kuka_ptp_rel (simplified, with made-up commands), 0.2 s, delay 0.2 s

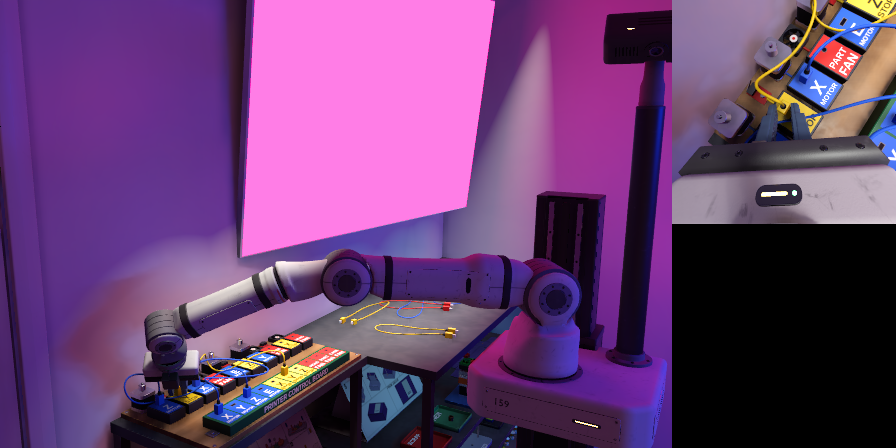R joints 55 80 33 -38 70 101, 394 -700 54, -46 -36 -81, -62 79 0, 18. Torso joints 556. Base. Camera 1287 278 654, -83 -52 -18, -53 85 0

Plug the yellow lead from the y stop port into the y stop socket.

PTP_REL {A1 0.01, A2 0.26, A3 -0.49, A4 0.09, A5 0.20, A6 -0.20}
GRIP(32.6)
